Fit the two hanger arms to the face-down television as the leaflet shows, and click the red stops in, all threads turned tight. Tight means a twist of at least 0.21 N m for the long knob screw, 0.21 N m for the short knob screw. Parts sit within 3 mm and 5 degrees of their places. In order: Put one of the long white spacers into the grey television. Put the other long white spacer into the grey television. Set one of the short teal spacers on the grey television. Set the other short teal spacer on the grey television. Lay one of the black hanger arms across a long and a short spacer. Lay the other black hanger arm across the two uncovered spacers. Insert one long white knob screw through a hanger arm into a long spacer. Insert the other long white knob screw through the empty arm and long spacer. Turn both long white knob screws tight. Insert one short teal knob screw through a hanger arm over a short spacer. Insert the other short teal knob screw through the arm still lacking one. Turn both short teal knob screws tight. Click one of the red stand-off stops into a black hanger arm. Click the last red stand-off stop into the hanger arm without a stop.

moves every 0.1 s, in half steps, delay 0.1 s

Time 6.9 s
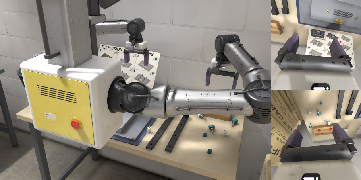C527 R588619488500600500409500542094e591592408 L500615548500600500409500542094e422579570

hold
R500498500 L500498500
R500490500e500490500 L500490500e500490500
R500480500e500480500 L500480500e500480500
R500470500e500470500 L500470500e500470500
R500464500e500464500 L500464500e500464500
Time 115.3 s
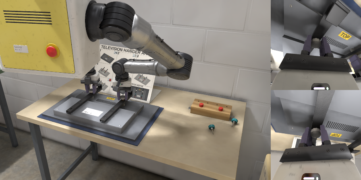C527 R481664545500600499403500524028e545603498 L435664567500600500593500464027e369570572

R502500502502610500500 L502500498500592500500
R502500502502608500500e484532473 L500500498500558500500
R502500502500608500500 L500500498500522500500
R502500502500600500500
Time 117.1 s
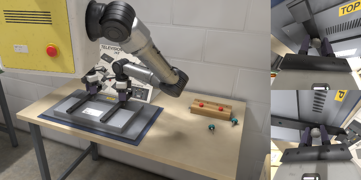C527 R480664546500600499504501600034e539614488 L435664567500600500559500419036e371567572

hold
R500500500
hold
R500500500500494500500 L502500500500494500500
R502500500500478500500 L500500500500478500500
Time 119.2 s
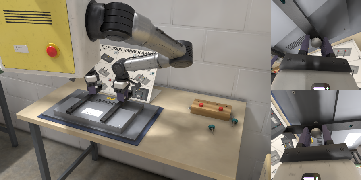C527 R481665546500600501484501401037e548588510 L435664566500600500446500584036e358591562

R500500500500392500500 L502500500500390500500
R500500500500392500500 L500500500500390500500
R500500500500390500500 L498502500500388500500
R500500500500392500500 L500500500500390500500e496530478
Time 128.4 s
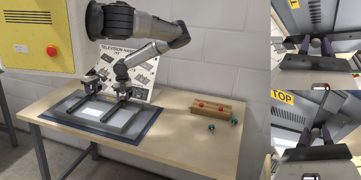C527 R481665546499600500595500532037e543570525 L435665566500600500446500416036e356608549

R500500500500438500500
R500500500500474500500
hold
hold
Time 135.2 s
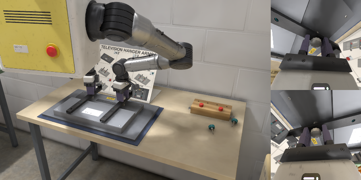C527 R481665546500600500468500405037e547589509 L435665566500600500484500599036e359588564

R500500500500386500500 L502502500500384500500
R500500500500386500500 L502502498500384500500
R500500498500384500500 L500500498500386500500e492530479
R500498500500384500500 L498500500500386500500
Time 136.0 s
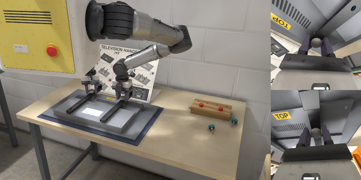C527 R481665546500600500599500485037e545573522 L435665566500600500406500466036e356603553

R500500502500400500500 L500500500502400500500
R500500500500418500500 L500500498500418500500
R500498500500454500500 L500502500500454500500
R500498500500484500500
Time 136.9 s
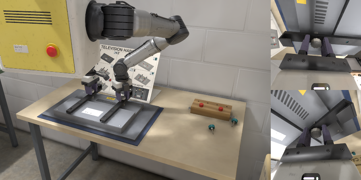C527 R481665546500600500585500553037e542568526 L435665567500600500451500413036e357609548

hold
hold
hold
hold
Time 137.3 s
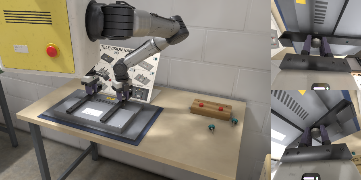C527 R481665546500600500585500553028e542568526 L435665566500600500451500413027e356609548

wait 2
R500500500500504500500
R500500500500522500500
R500500500500544500500 L500500500500504500500e500492506
R498500500500574500500 L502500500500522500500
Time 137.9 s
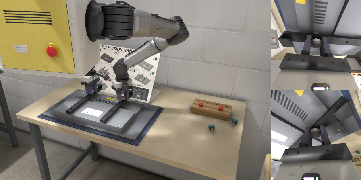C527 R481665546500600500592500538028e543570525 L435665566500600500450500413027e356608549

R498500500500598500500 L502500500500546500500
R498500500500608500500 L502500500500576500500
R498500500500610500500e510532477 L502500500500602500500e500468530
R498500500500610500500 L502500502500614500500
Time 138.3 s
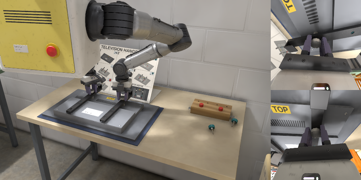C527 R481665546500600500592500462028e546577519 L435665566500600500413500451027e356603553

R498500500500612500500 L502500502500616500500
R498500500500612500500 L502500502500616500500e506462527
R498500500500610500500 L502500502500616500500
R498500500500610500500 L502500502500616500500
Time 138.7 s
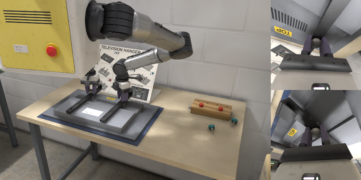C527 R481665546500600500533500406028e547584513 L435665566500600500407500536027e357596559

R498500500500610500500e502530478 L504500502500616500500e510466525
R498500500500612502500 L504500500500618500500
R498500500500610502500 L504500500500616500500
R498500500500610500500 L504500500500616500500e514464521
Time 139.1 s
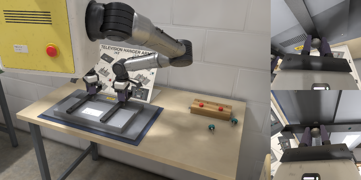C527 R481665546501600500452500412028e547591507 L435665566500600500467500594027e359589563

R498500500500612500500 L504500500500618500500
R500500502500612502500e496530476 L504500500500618500500
R500500502502610500500 L504500500500616500500
R500500502502610500500 L504500500500616500500
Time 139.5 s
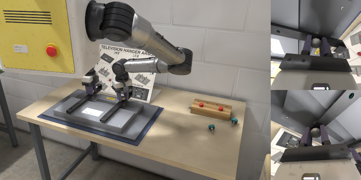C527 R481665546501600499405500468028e547596503 L435665567500600500542500591027e361583566

R500500502502606500500 L504500498500616500500e521466516
R500500502502584500500 L504500498500616500500
R500500502502564500500 L502500498500616500500
R500500502500558500500e495514490 L502500498500616500500
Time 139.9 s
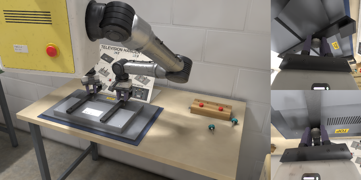C527 R481665546500600499407501536028e545603498 L435665567500600500597500526027e365576569

R500500500500556500500 L502500498500610500500
R500500500500556500500 L502500498500586500500
R500500500500558500500 L502500498500562500500
R500500500500558500500 L500500498500552500500e516482505
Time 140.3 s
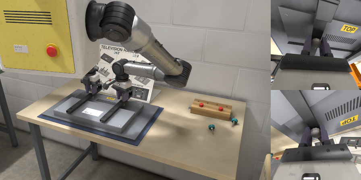C527 R481665546500600499433501574028e543607494 L435665567500600500587500451027e369571572

R500500500500558500500 L500500498500550500500
R500500500502558500500 L500500498500552500500
R498500500502556500500e493516487 L500500498500554500500
R498500500500556500500 L500500500500554500500
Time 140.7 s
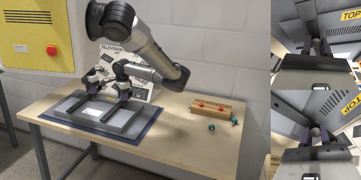C527 R481665546500600500469500595028e541611491 L435665566500600500564500423028e372568572

R500500500500552500500 L502500500500548500500
R500500500500532500500 L502500500500530500500
R500500500500512500500
hold
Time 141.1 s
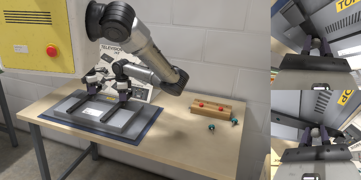C527 R481665546500600500491500600028e539613489 L435665566500600500545500411027e373567573

hold
R500500500500504500515 L500498500500502500515
hold
hold
hold
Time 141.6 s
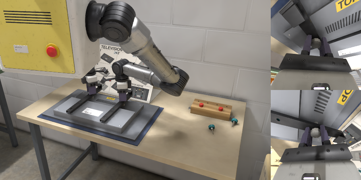C527 R481665546500600500493500600033e539613489 L435665566500600500545500411031e373566573

hold
L500502500
hold
hold
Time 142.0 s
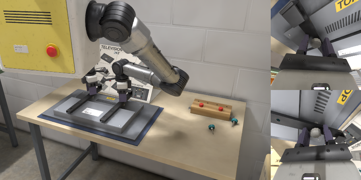C527 R481665546500600500493500600043e539613489 L435665566500600500544500410042e373566573

R502496500500500500484
R502478498500498500500
R510460495500496500500
R541458483500484500500
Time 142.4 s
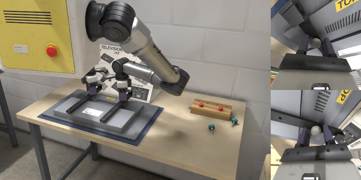C527 R481660545500600500492500600041e541612489 L435665566500600500544500410042e373567573

R575468468500472500500e571452465
R594482457500466500500e580442450
R596494453500462500500
R594500453498462500500
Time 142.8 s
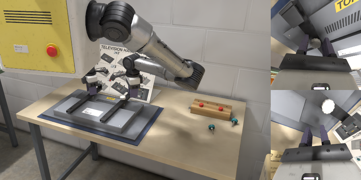C527 R500656536500600500467500595027e557600478 L436665566500600500544500410042e373566573

R596500455498464500500
R598500457500462500500
R596500455500462500500
R596500453500462500500
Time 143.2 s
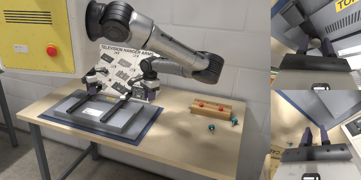C527 R521656526500600500442500581027e569586464 L435665566500600500544500410042e373566573

R594500455500464500500
R596500455500464500500
R596500455500462500500
R596500455500462498500
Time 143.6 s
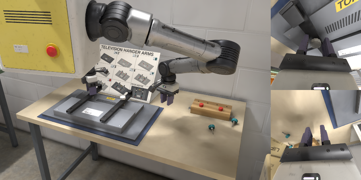C527 R542656516500600500422500562027e575571452 L435665566500600500544500410042e373566573

R596502455498462498500
R596500457498462500500
R596500457500462500500
R596500455500462500500
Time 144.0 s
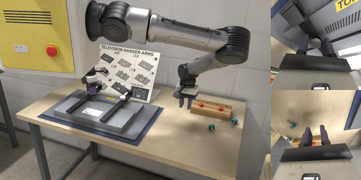C527 R563656506500600500407500537027e577559444 L435665567500600500544500410042e373566573

R596502455500462500500
R596510455500464500500
R590526457500466500500
R571552467500470498500
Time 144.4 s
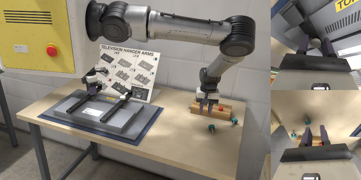C527 R584658496500600500401500511027e578553440 L435665566500600500544500410042e373566573

R548576478500478498500
R523572488500488500500
R506552494
R502528500
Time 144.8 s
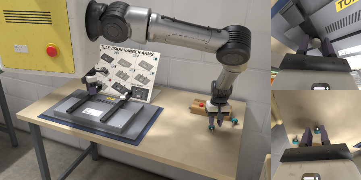C527 R590671492500600500400500501027e577561442 L435665566500600500544500410042e373566573

hold
hold
hold
hold
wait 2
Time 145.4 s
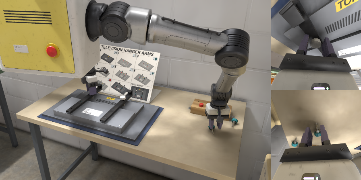C527 R590674492500600500400500501027e577564443 L435665566500600500544500410042e373566573

R498500502
hold
hold
hold
R500512498500502500500
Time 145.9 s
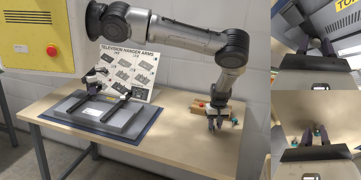C527 R590674493500600500400500500027e577564443 L435665566500600500544500410042e373566573

R498526498500504500500
R496536498e497524518
R498538498500502500500e495526516
R502530500
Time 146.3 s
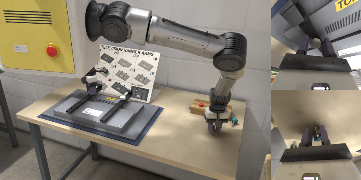C527 R590681493500600500400500503027e576569446 L435665566500600500544500410042e373566573

R500522498
R500512500
hold
hold
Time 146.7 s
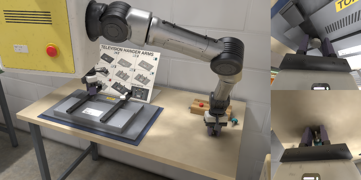C527 R590684492500600500400500503027e575571447 L435665566500600500544500410042e373566573

R500500500500500500474
hold
R500500500
hold
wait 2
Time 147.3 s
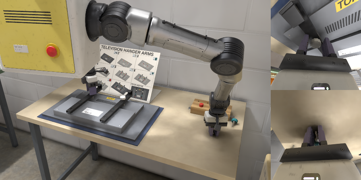C527 R590684492500600500400500503007e575571447 L435665566500600500544500410042e373566573

hold
hold
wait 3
Re497508490
Re495514486
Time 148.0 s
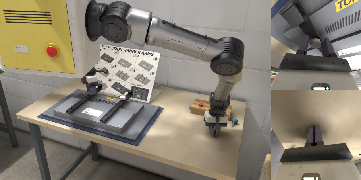C527 R590684492500600500400500503004e575572446 L435665566500600500544500410042e373566573

Re493516481
Re492516479
Re491516481
Re491518481
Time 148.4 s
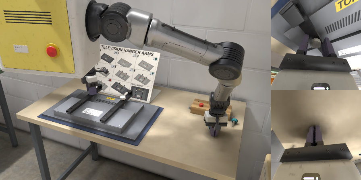C527 R590684492500600500400500503004e573575443 L435665566500600500544500410042e373566573

Re490520479
Re488522479
Re486524479 L500498500
Re484528479
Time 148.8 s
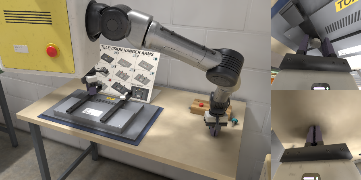C527 R590684492500600500400500503004e571579438 L435665566500600500544500410042e373566573

Re482530477 L500500500
Re480532476
Re476536478
Re471540480
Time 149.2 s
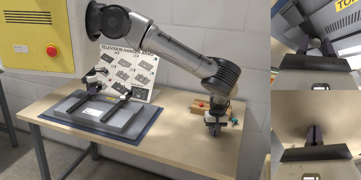C527 R590684492500600500400500503004e566587432 L435665566500600500544500410042e373566573

Re469542480
Re477532486
R500500500
hold
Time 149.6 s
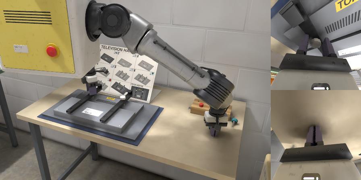C527 R590684492500600500400500503004e561594429 L435665566500600500544500410042e373566573

hold
hold
R498480500 L500478500500500500506
R490460503502498500500 L500450500
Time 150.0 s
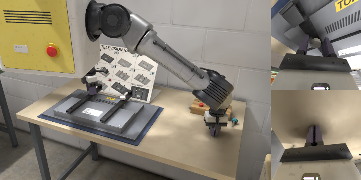C527 R590683492500600500400500503004e562592429 L435665566500600500544500410042e373565573

R459456509510488499500 L504422498500496500500
R423460516518480501500 L506402494500492502500e485430511
R402466519522476504500 L509396485498484504500e497430508
R400468520524474504500 L518400475496474504500e506440504
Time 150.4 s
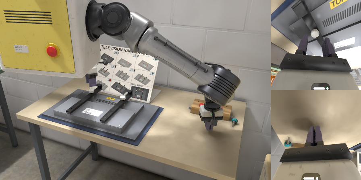C527 R578674495500600509400500492004e563585421 L436646565499600500548500413048e370552575

R400470520524474504500 L533424462493456508500e522458504
R398470518524474506500 L542452447491442509500
R398470518523474508500 L549478440489436509500
R398468520523474508500e482508479 L551492442489434507500
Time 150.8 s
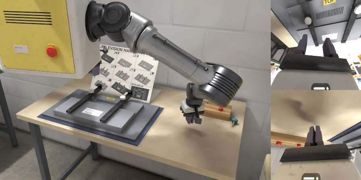C527 R556667499493596526404501473004e561584415 L444631556495600494576500435048e377547575

R396470520521474510500e481514483 L551500442487434507500
R396470518521474512500 L551502442488434505500
R396470518521474512500 L551502440488432503500
R398468516521474512500 L551500442488434501500
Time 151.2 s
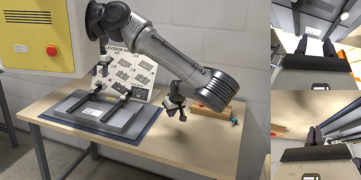C527 R533660504480590539411500454004e557587412 L455631543496598482598500481048e386553574

R396468518519474513500 L551500442486434499500e529524492
R396468518519474515500 L553498442486434497500e527522492
R396468518519474515500 L554500444488434495500e525524492
R397468514519472515500 L554500444488432495500e527526490
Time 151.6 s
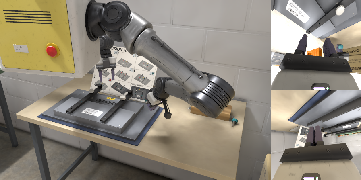C527 R510653508463580547422500438004e555593414 L466631530508596473595500531048e393558572

R399468514517474517500 L552498446488434493500e525526490
R407470515515476517500 L550498450489438491500e525528488
R425476512511480513500 L539500461490450493500
R449484506507488509500 L526498472494466496500
